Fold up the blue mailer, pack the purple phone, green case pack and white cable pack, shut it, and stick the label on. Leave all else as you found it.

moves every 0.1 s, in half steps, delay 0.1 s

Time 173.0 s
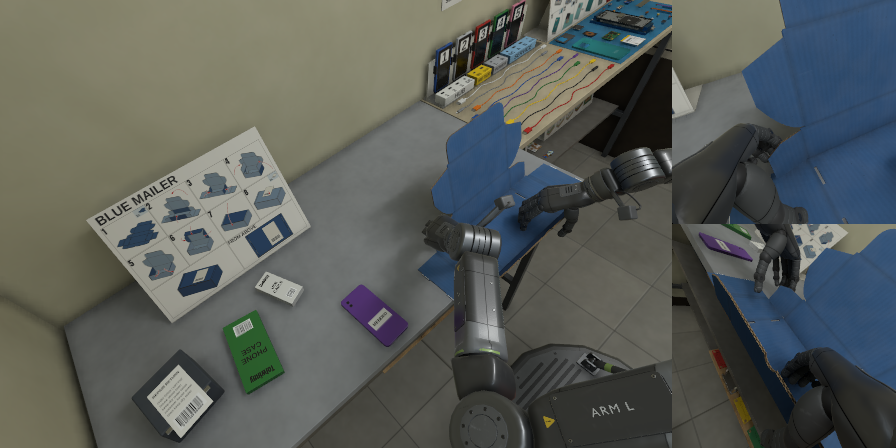C549 R599695390490599497405491531069t515504624i521589625m504587625r488590622l472592608e705654398 L546685380532592523560499420074t515498624i521408625m504409625r487409621l473410609e532640271

L542500490499502527500e510516503
L553504494499500533500
Rm500511502 L563506504496498527500i501503500
L563508517492498517500
Rm500512502 L555512531492500507500
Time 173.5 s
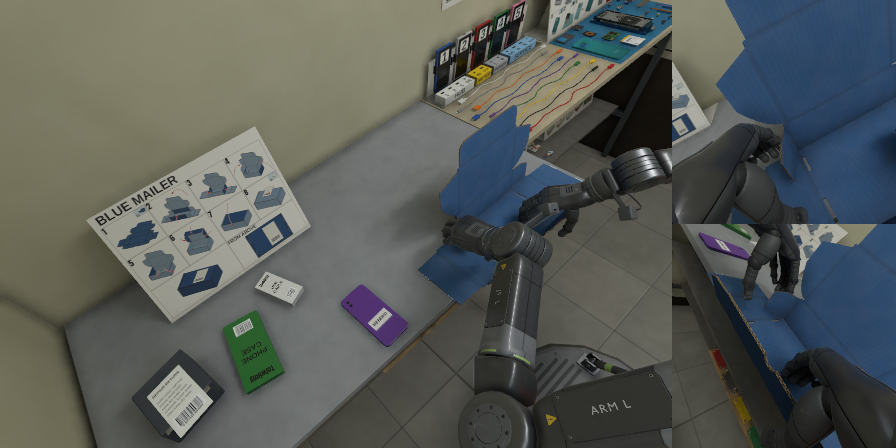C549 R600695390490599497405491531069t515504624i521589625m504587625r488590622l472592608e705654398 L555685377510597523560512421074t515498624i520407625m504409625r487409621l473410609e536646273

L543516542
L525518548499502502500
L511520550
Rm499512502 L503516538
hold
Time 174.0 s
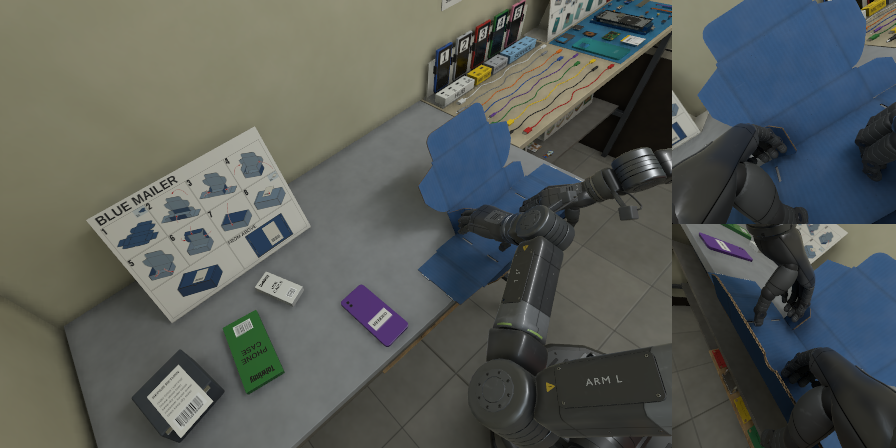C549 R600695390490599497405491531069t515504624i521589625m504588625r488590622l472592608e705654398 L565689386507598520559512421073t515498624i521410625m504409625r487409621l473410609e542652285

Rm499513502 Li500499500
hold
Li500498500
Li500498500
Rm500513501 Li500498500
